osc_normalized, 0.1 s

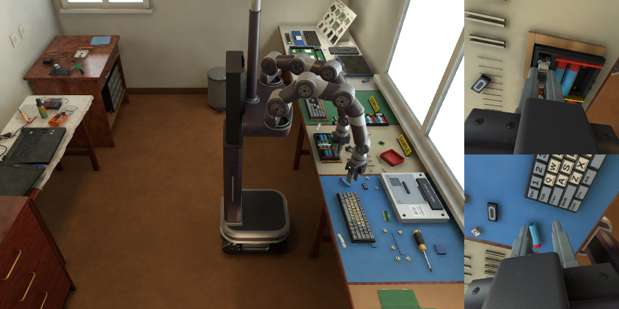R 445 -319 96, 0 1 -100, -87 -49 -1, 31. L 435 -45 47, -1 0 -100, -100 -2 1, 13. Base. Camera -165 -1649 1435, 1 75 -66, 100 0 0

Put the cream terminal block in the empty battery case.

[0.000, 0.000, 0.000, 0.000, 0.000, 0.000, 0.34, 0.003, -0.003, -0.024, 0.000, 0.000, 0.000, 1.00, 0.000, 0.000, 0.000]
